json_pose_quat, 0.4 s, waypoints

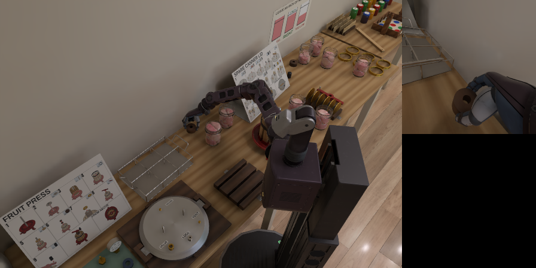R 469 -484 53, 5 34 -94, 99 -15 0, 45, tips 12 9 105, 20 67 106, 5 67 105, -8 34 52, -18 34 46. Base. Camera 258 716 1331, 9 -67 -74, -99 -13 0
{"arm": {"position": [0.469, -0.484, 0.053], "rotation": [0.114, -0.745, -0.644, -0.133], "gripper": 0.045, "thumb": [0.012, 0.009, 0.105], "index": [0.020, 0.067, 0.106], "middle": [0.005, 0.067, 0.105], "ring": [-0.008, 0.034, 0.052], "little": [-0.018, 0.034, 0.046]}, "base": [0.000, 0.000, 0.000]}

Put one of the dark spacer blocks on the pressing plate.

{"arm": {"position": [0.427, -0.441, 0.173], "gripper": 0.030, "thumb": [0.013, 0.014, 0.105], "index": [0.020, 0.064, 0.105], "middle": [0.005, 0.065, 0.105]}}
